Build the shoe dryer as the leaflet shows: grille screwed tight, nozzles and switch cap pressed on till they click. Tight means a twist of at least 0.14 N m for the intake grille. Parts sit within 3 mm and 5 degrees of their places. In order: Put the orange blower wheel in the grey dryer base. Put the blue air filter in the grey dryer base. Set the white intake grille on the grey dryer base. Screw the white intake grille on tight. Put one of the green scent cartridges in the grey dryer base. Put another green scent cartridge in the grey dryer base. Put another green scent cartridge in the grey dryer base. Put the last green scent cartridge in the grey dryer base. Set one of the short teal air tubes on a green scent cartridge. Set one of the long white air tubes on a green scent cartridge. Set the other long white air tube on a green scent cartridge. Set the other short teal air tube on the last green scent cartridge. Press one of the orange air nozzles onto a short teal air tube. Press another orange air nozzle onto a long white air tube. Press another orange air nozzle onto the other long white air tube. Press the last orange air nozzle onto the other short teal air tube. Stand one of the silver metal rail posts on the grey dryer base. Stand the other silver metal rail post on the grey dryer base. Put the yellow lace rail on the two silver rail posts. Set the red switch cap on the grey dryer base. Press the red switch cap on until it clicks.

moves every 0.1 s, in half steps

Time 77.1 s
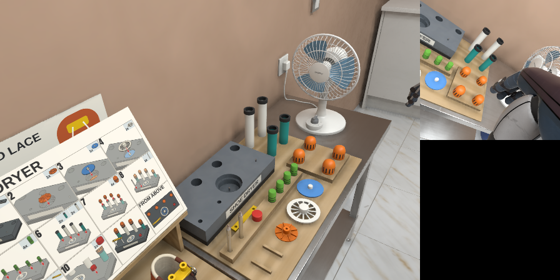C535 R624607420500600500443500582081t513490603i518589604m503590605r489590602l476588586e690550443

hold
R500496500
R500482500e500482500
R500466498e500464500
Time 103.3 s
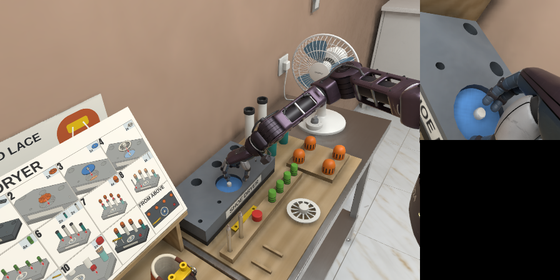C535 R510673445497600499402497518040t513513604i520566606m505566605r492534555l482533550e593606466

R573504471500464498500
R573504471500464498500
R575506471502464500500
R572506469502464500500
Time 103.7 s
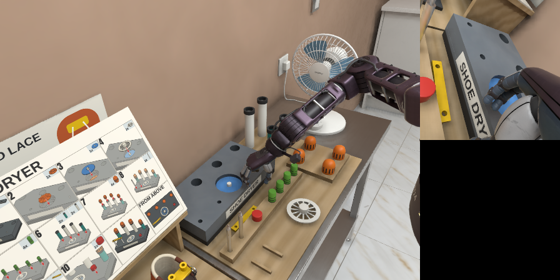C535 R524674440498600499400498495042t513512604i520566606m505567605r492534555l482533550e605604469

R571506471500464498500
R571508471500464498500e545480504
R573510471500464498500e540484500
R572514469502464498500
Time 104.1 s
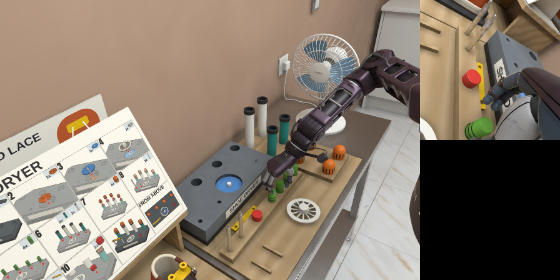C535 R541676433498600499406498465042t513512604i520566606m505567605r492534555l482533550e616601469

R571520471502464498500
R569524472500466498500
R557528475500472498500
R536532485500482498500
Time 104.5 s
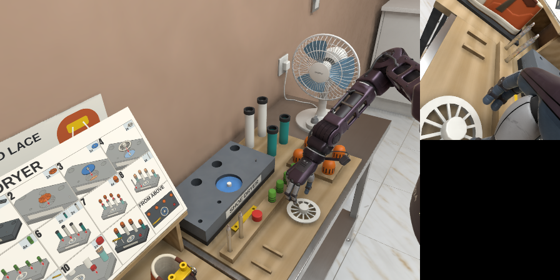C535 R556681428499600500417499444042t513512604i520566606m505567605r492534555l482533550e623601469

R517528491500490498500
hold
R499504496
hold
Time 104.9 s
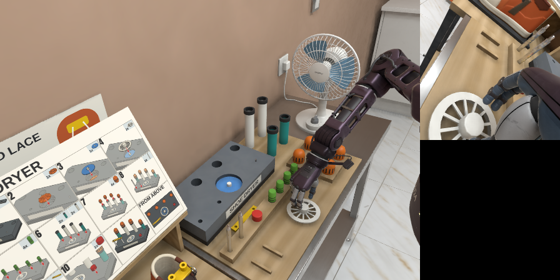C535 R558685427500600500420500440042t513512604i520566606m505567605r492534555l482533550e622602469

hold
R497514496
R497528496t500504500i500496500m500496500
R497530496t500507500i500497500m500497500l500500499
